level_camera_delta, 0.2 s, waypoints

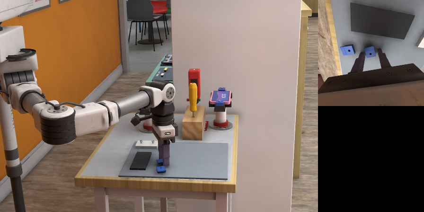R -6 643 1465, 0 100 0, -24 0 97, 38. Base. Camera 665, -1 30 95, 100 3 0

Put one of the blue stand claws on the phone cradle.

R500501500500500500462 B500500500
